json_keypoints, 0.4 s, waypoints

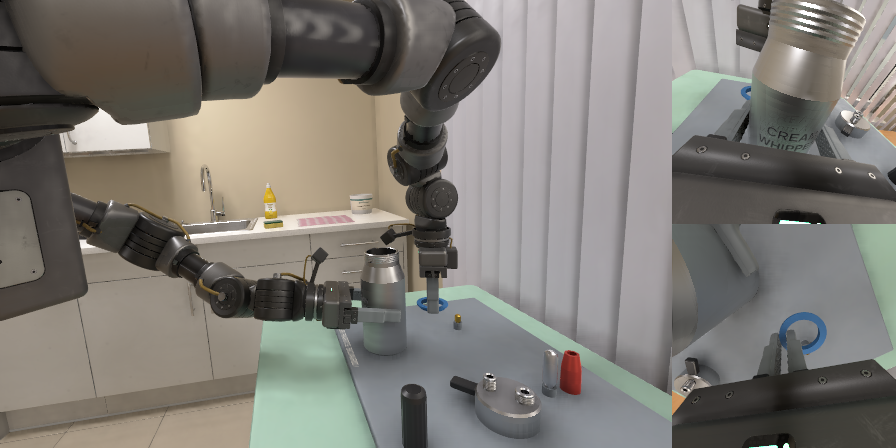R 620 -342 72, 0 0 -100, 95 31 0, 10. L 545 -282 91, 55 -83 -12, -84 -55 0, 79. Base. Camera 12 -521 339, 83 53 -16, 53 -84 -6
{"right": {"points": [619.6, -341.4, 192.4, 605.8, -346.2, 72.3, 634.2, -336.9, 72.4]}, "left": {"points": [479.3, -182.9, 105.4, 503.3, -309.7, 90.7, 586.2, -255.1, 90.5]}, "base": [0.0, 0.0, 0.000]}

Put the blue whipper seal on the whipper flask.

{"right": {"points": [582.3, -321.0, 336.0, 570.3, -326.4, 216.0, 595.3, -316.0, 216.0]}, "left": {"points": [479.4, -183.1, 105.3, 507.3, -307.3, 90.4, 582.5, -257.8, 90.3]}}
